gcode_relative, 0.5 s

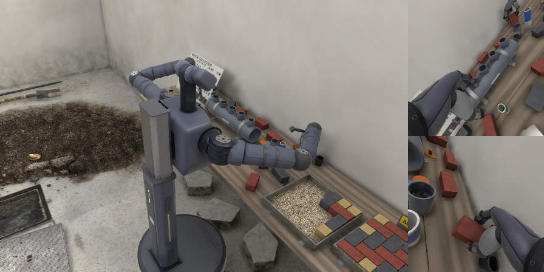R 677 -184 848, 1 0 -100, 73 68 0, 42, tips 15 18 124, 24 75 125, 6 75 125, -10 40 59, -21 40 53. L 410 380 1008, 0 0 -100, -93 38 0, 54, tips 15 -13 125, 24 -81 126, 6 -81 125, -10 -40 66, -22 -39 59. Base. Camera -567 -1032 1875, 47 68 -56, 83 -55 2

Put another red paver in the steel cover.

T1 G91 G1 X-48.2 Y-72.2 Z33.9 A-0.1 B-0.1 C-12.5 S26.9
T1 M100 (thumb) 0.0 -5.0 4.0
T1 M100 (index) 0.1 3.2 1.2
T1 M100 (middle) 0.3 3.7 2.2
T1 M100 (ring) -0.9 1.6 -1.9
T1 M100 (little) -0.6 1.9 -2.3
T2 G91 G1 X0.1 Y-0.1 Z0.1 A0.0 B0.0 C0.0 S53.3
